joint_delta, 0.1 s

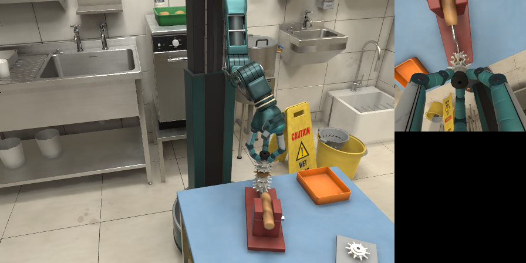R joints 22 33 81 26 -83 140, 595 -147 1030, -1 -1 -100, -92 -38 1, 25, tips 0 -22 152, 18 10 153, -18 10 152. Torso joints 830. Base. Camera 1274 -640 1591, -80 33 -50, 39 92 -2

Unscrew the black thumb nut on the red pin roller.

R523552401619386237485t500514494i483490491m514491492 B500500500
